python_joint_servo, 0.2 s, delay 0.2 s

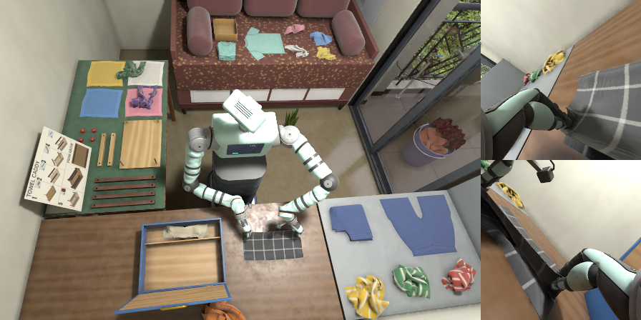R joints 28 18 -57 99 -13 -65 85, 478 12 37, 48 13 -87, 84 22 50, 0, tips 11 35 105, 16 44 106, 4 40 106. L joints 82 53 -113 104 68 -96 173, 483 295 38, 8 11 -99, -61 -78 -14, 0, tips 9 -39 104, 17 -34 103, 8 -46 109. Torso joints 260. Base. Camera 760 -206 1580, -44 13 -89, 10 99 9
right.servo_j([0.487, 0.317, -0.989, 1.725, -0.228, -1.142, 1.488])
right.gripper.move(0.000)
right.move_thumb(0.011, 0.035, 0.105)
right.move_index(0.016, 0.044, 0.106)
right.move_middle(0.004, 0.040, 0.106)
left.servo_j([1.427, 0.924, -1.971, 1.821, 1.191, -1.677, 3.013])
left.gripper.move(0.000)
left.move_thumb(0.009, -0.039, 0.104)
left.move_index(0.017, -0.034, 0.103)
left.move_middle(0.008, -0.046, 0.109)
torso.move(0.260)
base.move(0.000, 0.000, 0.000)

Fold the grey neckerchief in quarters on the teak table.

right.servo_j([0.486, 0.318, -0.990, 1.721, -0.231, -1.138, 1.489])
right.move_thumb(0.015, 0.057, 0.097)
right.move_index(0.017, 0.029, 0.099)
right.move_middle(0.004, 0.032, 0.102)
left.servo_j([1.422, 0.927, -1.972, 1.826, 1.185, -1.678, 3.018])
left.move_thumb(0.015, -0.056, 0.098)
left.move_index(0.016, -0.028, 0.099)
left.move_middle(0.005, -0.032, 0.102)
